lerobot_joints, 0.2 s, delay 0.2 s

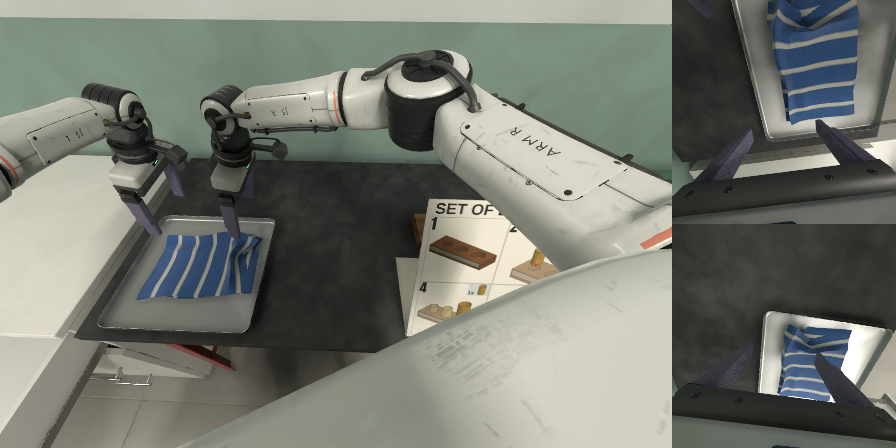R joints 92 1 -107 54 -75 66 -16, 585 37 109, 9 19 -98, -91 41 -1, 115. L joints 91 6 -114 32 -82 79 92, 662 205 110, 9 19 -98, -91 41 0, 115. Torso joints 393. Base. Camera 140 -28 555, 57 -23 -79, -38 -93 0
{"right_j1.pos": 92.0, "right_j2.pos": 1.2, "right_j3.pos": -107.1, "right_j4.pos": 53.8, "right_j5.pos": -75.0, "right_j6.pos": 65.6, "right_j7.pos": -15.7, "right_grip.pos": 90, "left_j1.pos": 90.9, "left_j2.pos": 6.2, "left_j3.pos": -113.5, "left_j4.pos": 32.0, "left_j5.pos": -81.7, "left_j6.pos": 78.6, "left_j7.pos": 91.5, "left_grip.pos": 90, "t1.pos": 393.4, "forward.pos": 0.0, "left.pos": 0.0, "turn_left.pos": 0.0}

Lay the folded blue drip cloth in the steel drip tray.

{"right_j1.pos": 99.0, "right_j2.pos": 2.4, "right_j3.pos": -106.1, "right_j4.pos": 57.6, "right_j5.pos": -71.3, "right_j6.pos": 69.8, "right_j7.pos": -13.6, "right_grip.pos": 100, "left_j1.pos": 98.0, "left_j2.pos": 10.1, "left_j3.pos": -112.5, "left_j4.pos": 39.5, "left_j5.pos": -80.6, "left_j6.pos": 83.6, "left_j7.pos": 93.5, "left_grip.pos": 100, "t1.pos": 392.8, "forward.pos": 0.0, "left.pos": 0.1, "turn_left.pos": 0.0}
